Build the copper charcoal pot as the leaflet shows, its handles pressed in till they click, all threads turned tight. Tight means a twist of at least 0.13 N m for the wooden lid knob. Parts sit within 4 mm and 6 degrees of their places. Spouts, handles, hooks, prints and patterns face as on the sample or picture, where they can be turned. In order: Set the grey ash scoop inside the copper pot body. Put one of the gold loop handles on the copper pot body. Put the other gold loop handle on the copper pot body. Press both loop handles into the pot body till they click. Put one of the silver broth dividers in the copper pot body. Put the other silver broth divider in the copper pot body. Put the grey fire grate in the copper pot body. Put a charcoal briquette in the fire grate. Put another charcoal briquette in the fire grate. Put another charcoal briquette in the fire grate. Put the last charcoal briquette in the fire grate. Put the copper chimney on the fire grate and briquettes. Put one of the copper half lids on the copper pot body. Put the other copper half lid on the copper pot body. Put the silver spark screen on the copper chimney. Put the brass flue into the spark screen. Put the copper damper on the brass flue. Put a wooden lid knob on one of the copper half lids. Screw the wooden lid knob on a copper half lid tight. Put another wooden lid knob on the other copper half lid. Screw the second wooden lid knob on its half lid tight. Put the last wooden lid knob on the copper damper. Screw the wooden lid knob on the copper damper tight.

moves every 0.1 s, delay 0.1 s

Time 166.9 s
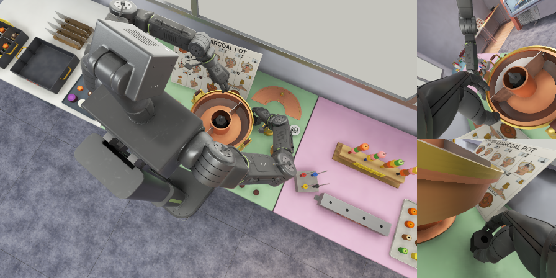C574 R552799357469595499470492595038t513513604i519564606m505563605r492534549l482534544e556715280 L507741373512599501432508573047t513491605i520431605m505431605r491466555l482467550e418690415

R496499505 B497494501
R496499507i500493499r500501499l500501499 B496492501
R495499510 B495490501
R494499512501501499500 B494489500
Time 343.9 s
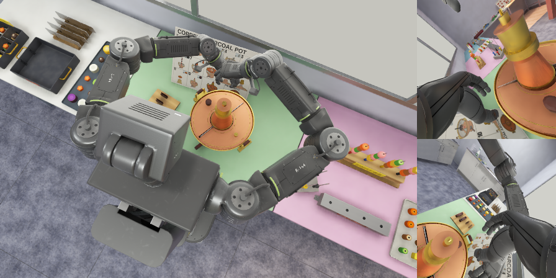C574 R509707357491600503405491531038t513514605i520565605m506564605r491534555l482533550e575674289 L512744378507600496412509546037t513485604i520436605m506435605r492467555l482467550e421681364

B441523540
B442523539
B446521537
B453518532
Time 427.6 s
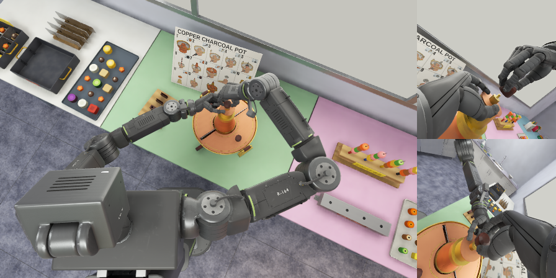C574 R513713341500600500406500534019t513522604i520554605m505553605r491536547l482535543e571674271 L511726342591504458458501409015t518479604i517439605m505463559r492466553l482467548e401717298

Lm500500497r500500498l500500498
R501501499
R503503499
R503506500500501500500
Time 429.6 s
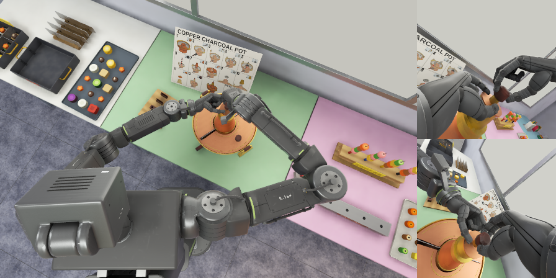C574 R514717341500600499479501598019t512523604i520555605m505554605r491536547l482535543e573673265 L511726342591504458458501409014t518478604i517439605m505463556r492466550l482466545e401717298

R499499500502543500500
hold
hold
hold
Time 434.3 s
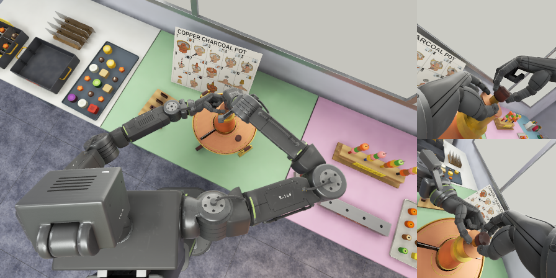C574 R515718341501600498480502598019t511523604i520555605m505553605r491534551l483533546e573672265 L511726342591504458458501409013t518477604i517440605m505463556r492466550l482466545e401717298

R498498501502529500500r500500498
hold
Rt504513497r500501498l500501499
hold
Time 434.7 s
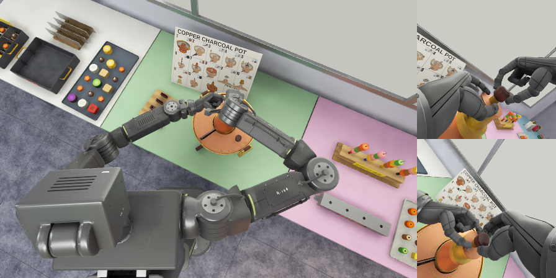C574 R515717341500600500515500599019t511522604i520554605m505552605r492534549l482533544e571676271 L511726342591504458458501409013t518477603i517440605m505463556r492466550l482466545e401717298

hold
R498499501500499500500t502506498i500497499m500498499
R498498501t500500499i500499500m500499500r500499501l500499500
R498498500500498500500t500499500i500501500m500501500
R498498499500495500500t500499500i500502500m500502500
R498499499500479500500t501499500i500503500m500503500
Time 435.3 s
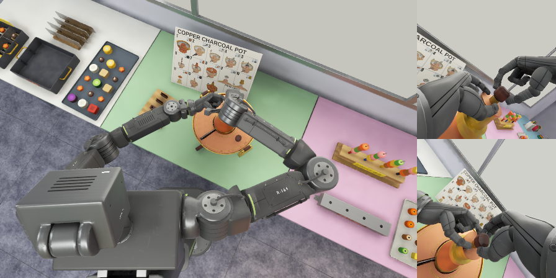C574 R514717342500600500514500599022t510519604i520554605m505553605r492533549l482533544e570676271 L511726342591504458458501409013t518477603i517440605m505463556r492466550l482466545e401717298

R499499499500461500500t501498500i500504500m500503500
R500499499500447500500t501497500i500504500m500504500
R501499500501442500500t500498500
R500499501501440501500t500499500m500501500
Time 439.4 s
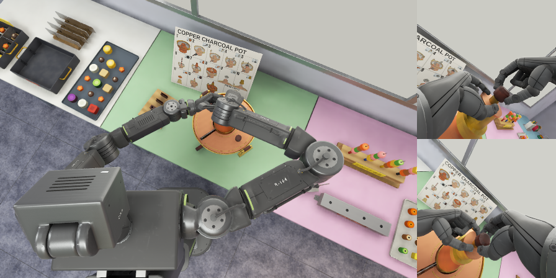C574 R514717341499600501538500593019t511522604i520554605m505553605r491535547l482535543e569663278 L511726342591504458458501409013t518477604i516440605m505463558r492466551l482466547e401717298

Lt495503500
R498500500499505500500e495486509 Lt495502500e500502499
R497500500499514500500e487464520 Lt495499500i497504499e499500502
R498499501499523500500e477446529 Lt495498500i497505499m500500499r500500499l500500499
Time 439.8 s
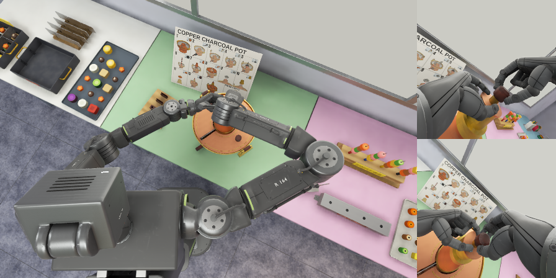C574 R514717341499600500539500592019t511522604i520554605m505553605r491535547l482535542e568662278 L511726342591504458458501409014t518478604i516440605m505463559r492466552l482466547e401717298

R499499501500529499500e468440534 Lm500500498r500499498
R500499501500534498500e461441535 Lt495496499m500500497l500500498
R501499501500545498500e446439540 Li497504499
R501499501499557499500e433442542 Lt495498500i497503500m500500499
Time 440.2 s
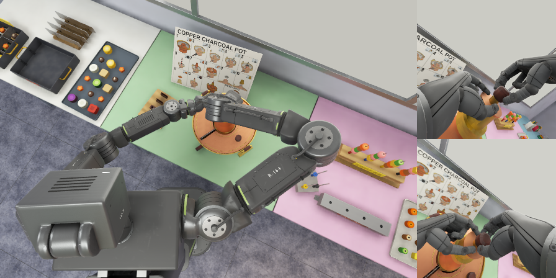C574 R514718341499600500567501574019t510523604i520554605m504553605r491535547l482535542e556640291 L511726342591504458458501409013t518477604i516440605m505463557r492465551l482466546e401717299

R501499502499566499500e427451540 Lt495499500i497502499m500500501
R499499502500561499500e438468531 Lt495500500r500501501l500500501
R498500503500542499500 Lt495503500i497502499m500500502
Lr500501502l500500502
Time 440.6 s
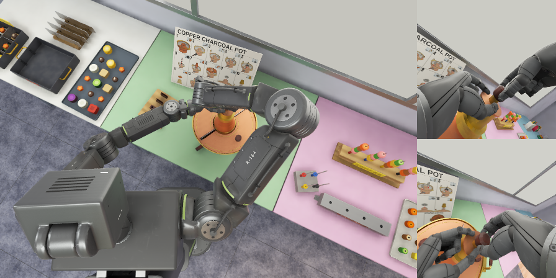C574 R514718341499600500597501523019t511522604i520554605m505553605r491535547l482535542e540629300 L511726342591504458458501409012t518476604i516439605m505463557r492465551l482466546e401717299

Lm500500502
Lt495501500i497505499m500500501
Lt495500500i497506499m500500499r500499499l501500499
R500500502500500500500 Lm500500498r500499498
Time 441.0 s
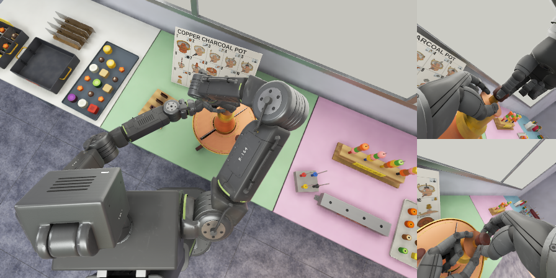C574 R514718341499600500600501504019t511523604i520555605m505553605r491535547l482535542e535627302 L511726342591504458458501409012t518476603i516439605m505463559r492466553l482466547e401717299

Rt503506499i499497499m500497499r500501500 Lt495500500m500500497l500500498
R500499501500499500500t500499500i500499500m500499500r500500499 Lr500500498
R499499502i500501500m500501500r500499500
R499498502500498500500t500499500i500502500m500502500r500499500
R499498502500486499500t500498500i500502500m500502500 Lt495497500
R500498501500465499500t500497500i500503500m500502500r500501500e519500488
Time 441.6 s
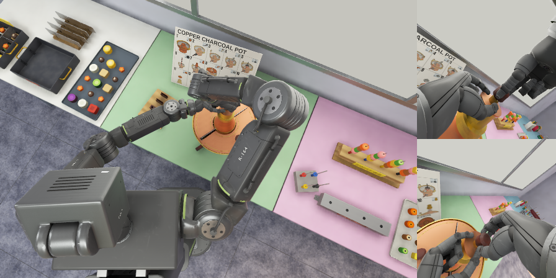C574 R513717342499600500600501506023t511521604i520557605m504557606r491534547l482535542e535627302 L511726343591504458458501409012t518476604i516440605m505463556r492465550l482466545e401717299

R501499500500446499500t501496500i500504500m500505499r500500503l500498502e537507477
R501499499500434500500t501498500m501505499r500499503l500498504e551517467 Lt495499500i497504500
R501499499500431500500t501499500m501503499r500499506l500499503e561527457 Lt495501500i497503500m500500501r500500501l501500501
R500500499500429500500t501500500m501501500l501499505e566542448 Li497502499m500500502r500500502
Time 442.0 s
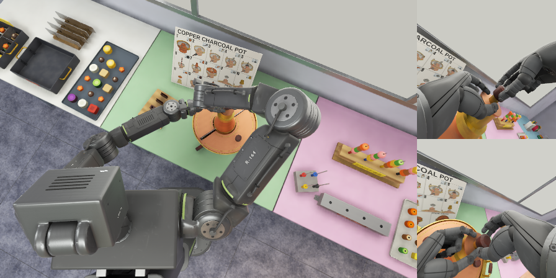C574 R513717342500600500586500551031t511518604i520560606m505561605r492534549l482533544e544629296 L511726342591504458458501409012t518476604i516439605m505463556r492465550l482466545e401717299

R499500499501429500500r500500502e566557440 Ll500500502
R500500499501429500500r500500502e558566437 Li496502499m500500502r500500502
R501499500501429501500m500499500r500500502e545563440 Lt494502500m500500502
R503500500501429501500l500500501e529550452 Lm500500502r500500502l500500501
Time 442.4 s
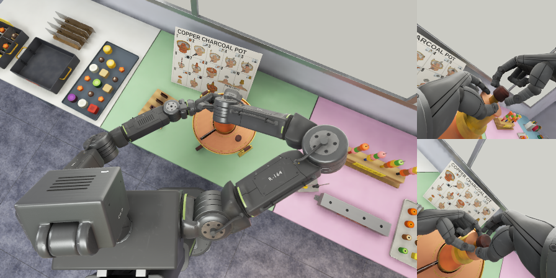C574 R513717342500600498522502597031t512517604i520561606m505562605r492534553l482532549e565644279 L511726342591504458458501409012t518476604i516439605m505463558r492465552l482466547e401717299

R503500501501430501500e516534470 Li496501500
R503499502502431501500r500500501 Lm500500501
R502499502502432502500 Lt495504501m500500501l501501501
R501498502501431502500
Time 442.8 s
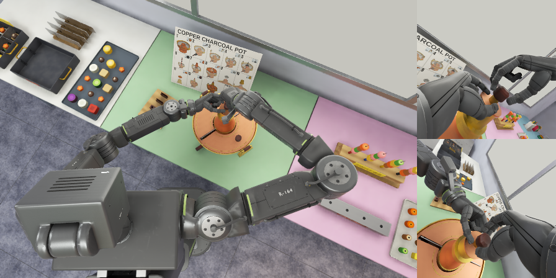C574 R513717341502600498446503584031t512517604i520561606m505561605r492534555l482532550e573657267 L511726342591504458458501409013t518476604i516440605m505463560r492466554l482466548e401716299

R499498502501430502500
R498498501500429502500
R498498501500439503500 Lt495503500
R498498500500460503500
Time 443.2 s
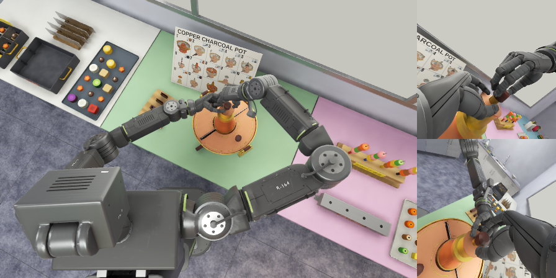C574 R514717342502600500402502522031t512517604i520561606m505561605r492534556l482532550e570658276 L511726343591504458458501409014t518478604i516440605m505463561r492466554l483467549e401716298

Lr500501501
Lm500500501
hold
hold
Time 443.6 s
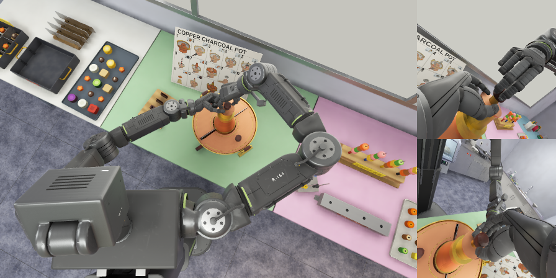C574 R513717342499600500401499487031t512517604i520561606m505561605r492534556l482532550e566658282 L511726343591504458458501409014t518478604i516440605m505463561r492466555l483467549e401716298

hold
hold
hold
R501500500
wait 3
R500500499t500502500i500497500m500498500
Rt500505500i500494500m500496500
R500500499500501499500m500496500
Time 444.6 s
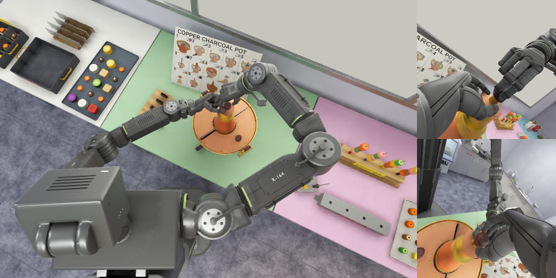C574 R514717342499600500401499487030t512518604i520560606m505561605r492534556l482532550e566658282 L511726343591504458458501409014t518478604i516440605m505463562r492466555l483467549e401716298

Rt500504500i500494500m500496500
R501501500500502500500t500499500i500499499m500496500
R501502500500505500500m500495500
R501502500500520500500t501503500i499496499m500499500
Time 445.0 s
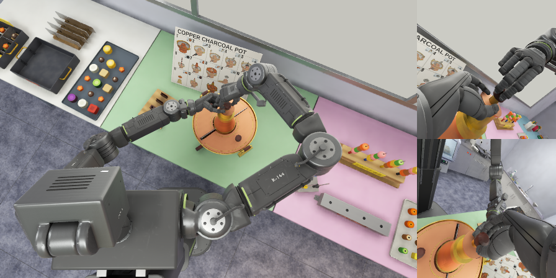C574 R514717342500600500401500488023t512521604i520557606m505556605r492534556l482532550e566658282 L511726343591504458458501409014t518478604i516440605m505463562r492466555l483467549e401716298

R501501499500538500500t501508499i499492499m500498499r500500499l500501499
R501500499500552500500t501513497i499490498m500496498r500500497l501500498e516499464
R501500499501559500500t501513497m500495498
R500500499501561500500i499490498l501500498
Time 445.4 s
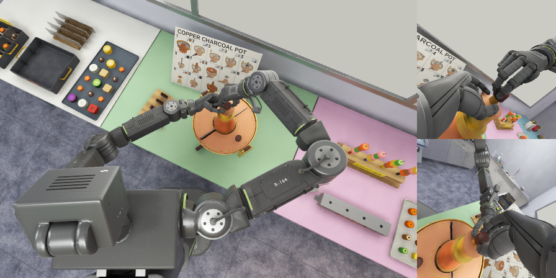C574 R514717342501600499404501529019t512524604i521556606m506555605r492534554l482533549e571658272 L511726342591504458458501409014t518478604i516440606m505463562r492466555l483467549e401717298

R499500499501561500500t502511497m499495498r500500498l501500498
R499500499501561501500i498490497r500500498
R499499500501561501500t503511497r500500498l500500498
R499499500502561501500
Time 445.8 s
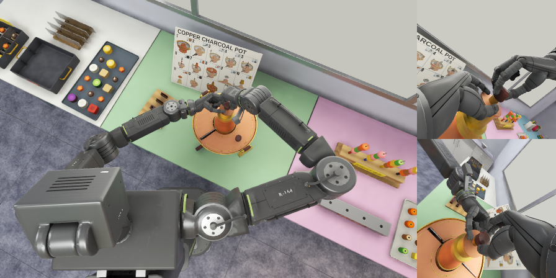C574 R514718341501600498444502583019t511524604i521555606m505554605r492533551l483533546e573659266 L511726342591504458458501409014t518478604i516440606m505463562r492466555l483467549e401717298

R499499501502561500500r500500498l500500498
R499499501502562500500
R499499501502559500500e481488542
R499498501502543500500m500497499r500501498l500501499
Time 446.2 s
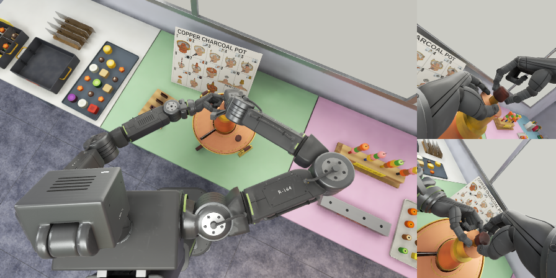C574 R514718341500600498501502600019t512523604i520555605m505554604r492533550l482533545e571658271 L511726342591504458458501409014t518478604i516440605m505463562r492466555l483467549e401717299

hold
hold
R500499501
Rt505513496r499501499l500501499
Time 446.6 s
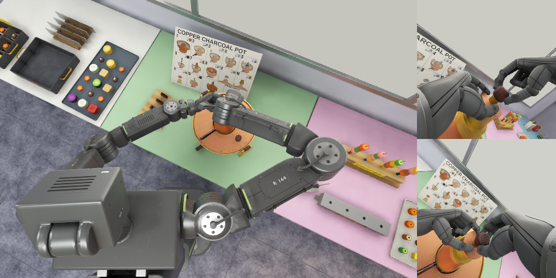C574 R514717341499600500538500593019t511522604i520554605m505553604r492534548l482534544e568656279 L511726342591504458458501409014t518478604i516440606m505463562r492466555l483467549e401717299

hold
Rt502507498i499496499m500499499
Rt499500500i500501500m500501500r501499501l500499501
R499498501500499500500t499500500l500499501
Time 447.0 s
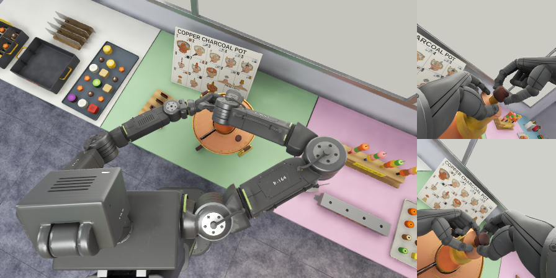C574 R514718341500600500538500593020t511521604i520554605m505553604r491535547l482535543e568656279 L511726342591504458458501409014t518478604i516440606m505463562r492466555l483467549e401717299

R498498500500498500500t500499500i500502500m500502500
R499499500500488500500t501499500i500503500m500503500
R499499499500470500500t501498500i500503500m500503500
R500500499500454500500t501497500i500505500m500505501r500500502l500500501
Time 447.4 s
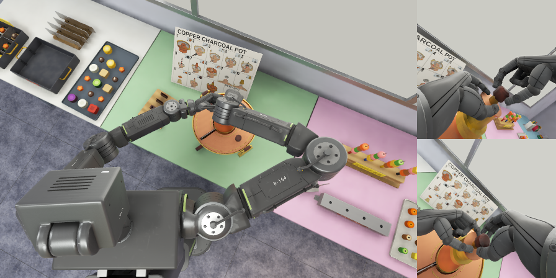C574 R514717342500600500526500596026t511518604i520557605m505557604r492534548l482534544e569656277 L511726342591504458458501409014t518478604i516440606m505463562r492466555l483467549e401717299

R501500499500443500500t502498500r499501504l500501503
R501500499500440500500t501500500r499500504l501499504e509506473
R501499500501439500500r500499503l500499502
R500499501501439501500r500499503l500500501
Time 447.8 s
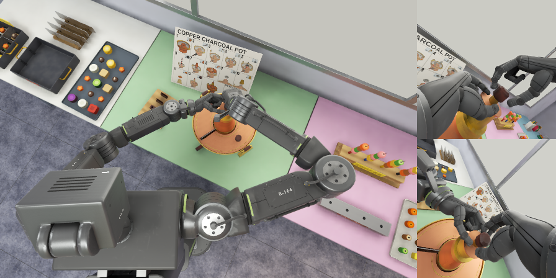C574 R514717341501600498462502593031t512517604i520561605m505560605r492534552l482533547e573659267 L511726342591504458458501409014t518478604i516440606m505463562r492466555l483467549e401716299

R500499502501439501500m501501500l500500501
R500499502501439502500
R500498502501439502500r500501501l500500501
R499498501501439502500l500500501
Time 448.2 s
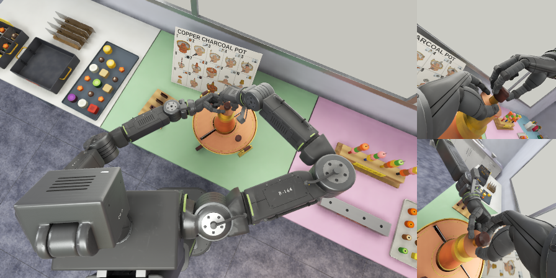C574 R514717341502600499417502555031t512517604i520561605m506561605r492533554l482533548e572659268 L511726342591504458458501409014t518478604i516440605m505463562r492466555l483467549e401716298

R498498500500439502500l500500501e482495540
R498499500500449502500
R498499500500467501500l501500501
hold
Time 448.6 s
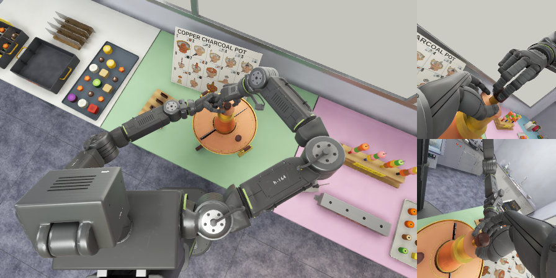C574 R514717342500600500400500494031t512517604i520561605m506561605r492534555l482533549e568658280 L511726342591504458458501409014t518478604i516440605m505463562r492466555l483467549e401717299

hold
hold
hold
Rt500503500i500497500m500497500
R500500500500501500500t500505500i500495500m500495500
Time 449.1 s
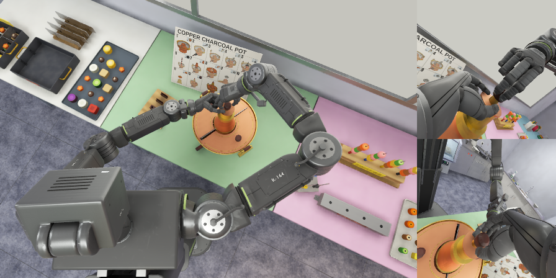C574 R514717342500600500401500487031t512517604i520561605m506561605r492534555l482533550e566657282 L511726342591504458458501409014t518478604i516440605m505463562r492466555l483467549e401717299

Ri500495500m500495500
R501500500500502500500t500505500i500495500m500495500
R501501500t500499500i499500500m500495500
R501502500500505500500t501502499i499498499m500499499
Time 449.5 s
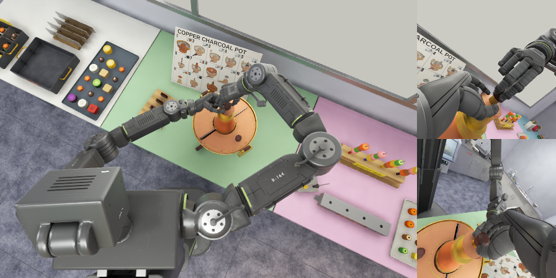C574 R514717342500600500401500487023t512521605i520557606m506556606r492534555l482533550e566657282 L511726342591504458458501409014t518478604i516440606m505463562r492466555l483467549e401717299

R501502500500520500500t501507498i499495499m499497498r500500499
R501501500500538500500t501512497i499493498m499494497r500500497l500500498
R501500499500553500500t501513497i499492498m499493498
R500500498500559500500i499491498e514500465
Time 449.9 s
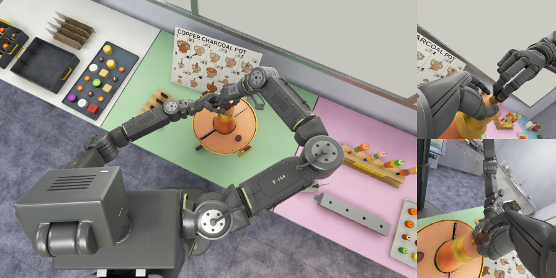C574 R514718342501600499401501513019t512524604i520557605m505554604r492534553l482533549e570658275 L511726342590504458458501409014t518478604i516440606m505463562r492466555l483467549e401717299

R499500499501561500500m500496499r500500498l500500498
R499499499501560500500r500500498
R498499499501560501500t503510497r500500498l500500498
R498499500501561501500
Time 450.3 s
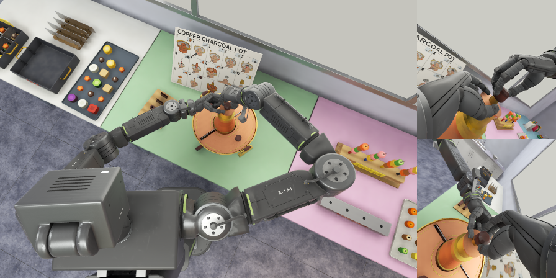C574 R514718342502600499425502566018t511525604i520557606m505554605r492534551l482533547e572658268 L511726342591504458458501409014t518478604i516440606m505463562r492466555l483467549e401717299

R498499500502561501500r500500498l500501498
R498499501502562500500
R498499501502562500500
R498499502502559500500t504511497r500501498l500501498
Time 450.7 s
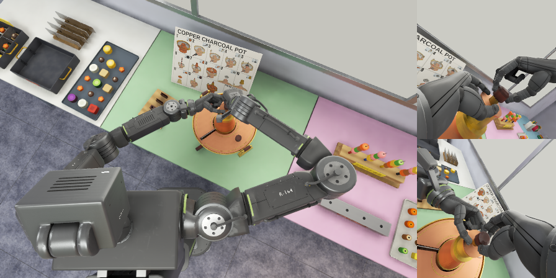C574 R514718341500600498484502599018t511524604i520556605m505553605r492534549l482534544e572658268 L511726342591504458458501409014t518478604i516440605m505463562r492466555l483467549e401717299

R498498502502542499500
hold
R499499501501509499500
Rt506513497m500499499r499501500
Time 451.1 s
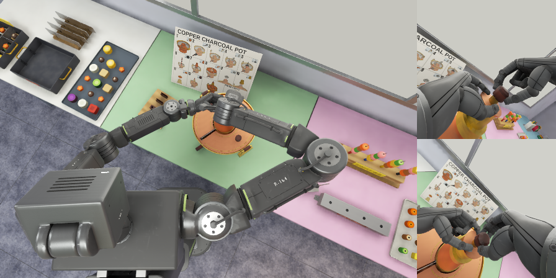C574 R514718341500600500536500593019t510522604i520555605m505552604r492535547l482535543e568656279 L511726343591504458458501409014t518478604i516440606m505463562r492466555l483467549e401717299

hold
hold
R499498501500499500500t503507499i499497499m500499500
Rt499500500i500499500m500500501r501499500
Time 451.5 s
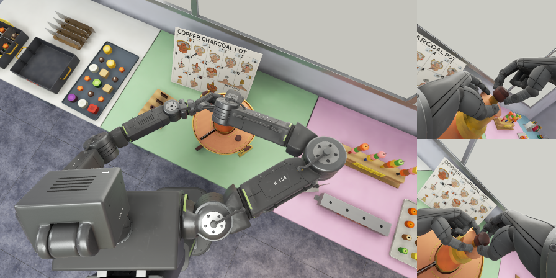C574 R514718341500600500538500592019t511522604i520555605m505553604r491535547l482535543e568656279 L511726342591504458458501409014t518478604i516440606m505463562r492466555l483467549e401717299

R498498501500498500500t500499500i500501500m500501500
R498498501500495500500t500499500i500502500m500502500
R498499500500479500500t501499500i500503500m500503500e508500484
R499499500500461500500t501499500i500503500m500503500
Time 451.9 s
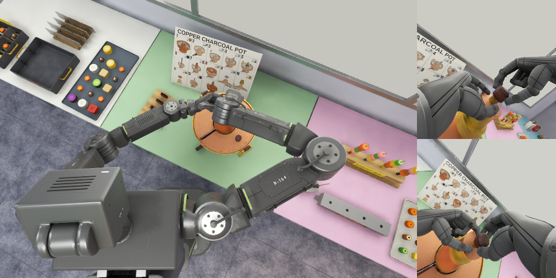C574 R514717342500600500536500593023t510520604i520556605m505554605r492535547l482535543e568656279 L511726343591504458458501409014t518478604i516440606m505463562r492466555l483467549e401717299

R500500499500447500500t501498500i500504500m500503500
R501500499500441500500t500498499
R501500499500440501500m500503500r500500501l500500501
R500500500500439501500t501500500i500501500l501498502
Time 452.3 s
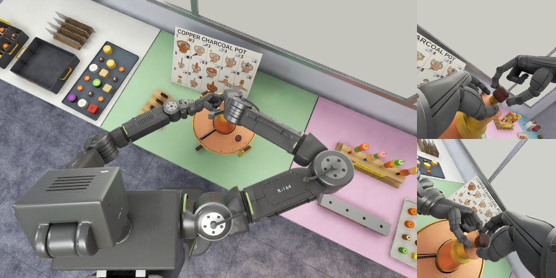C574 R514717341501600499487501599029t510518604i520560605m505558605r492535547l482535542e572658269 L511726342591504458458501409014t518478604i516440606m505463562r492466555l483467549e401716298

R500499501501439501500t502500501m500502500r499499505l500498504
R500499502501439501500r499499504l500499503
R500498502501440502500m501501500
R499498501501439502500r500500502l500501503e488495531
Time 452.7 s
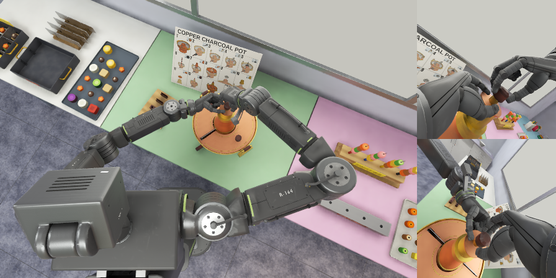C574 R514718341502600499427502568031t512517604i520561605m505560605r492534551l482533546e573659267 L511726342591504458458501409014t518478604i516440606m505463562r492466555l483467549e401716298

R499498501501439502500
R498498500501441502500r500500502l500500501
R498499500500458501500r500500502l500500501
R498499500500476501500
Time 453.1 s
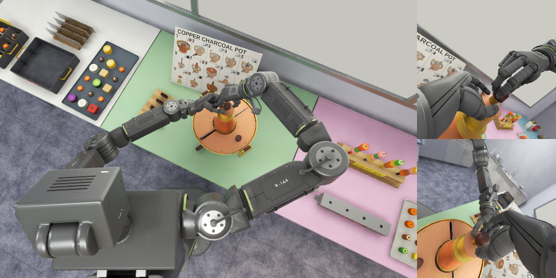C574 R514717342501600500400501507031t512517605i520561605m506561605r492533553l482534548e568658278 L511726342591504458458501409014t518478604i516440606m505463562r492466555l483467549e401716298

hold
Rr500500501l501499501
hold
hold
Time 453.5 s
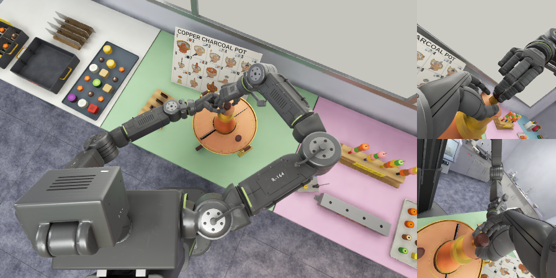C574 R514717342500600500401500486031t512517605i520561605m506561605r492533555l482533550e566658282 L511726342591504458458501409014t518479604i516440606m505463562r492466555l483467549e401716298

Rt500506500i500495500m500496501
R501501499500501500500
R501500499500502500500t500506500i500494500m500495500
Rt500501500i500494500m500494500
R500501500500502500500i500499500m500494500
